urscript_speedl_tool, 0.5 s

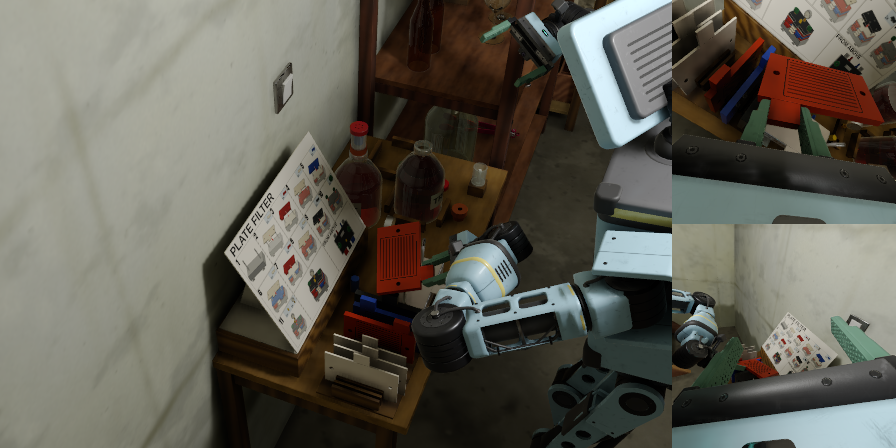R 349 966 1454, -81 7 -59, -56 -43 71, 110. L 202 1343 1192, -73 66 19, 4 -24 97, 35. Base. Camera 1544, 0 71 71, 100 0 0

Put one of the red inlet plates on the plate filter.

speedl(in_tool([0.000, 0.000, 0.000, 0.00, 0.00, 0.00]), a=5) # right
rq_move(0) # right
speedl(in_tool([-0.081, 0.041, 0.026, -0.22, 0.40, 0.53]), a=5) # left
rq_move(197) # left
set_base([0.000, 0.000, 0.000])
